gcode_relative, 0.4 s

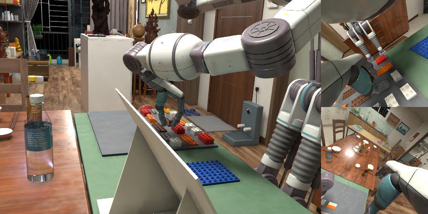R 639 -187 513, 0 0 -100, 100 0 0, 119, tips 21 -14 152, 30 130 154, 6 130 155. L 540 38 70, 2 0 -100, 99 11 2, 11, tips 21 -42 154, 34 -74 154, 9 -74 155. Camera 779 1088 398, -19 -95 -25, -98 18 5

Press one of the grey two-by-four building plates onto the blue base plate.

T2 G91 G1 X-0.5 Y-1.0 Z-7.6 A0.0 B0.0 C0.0 S11.5
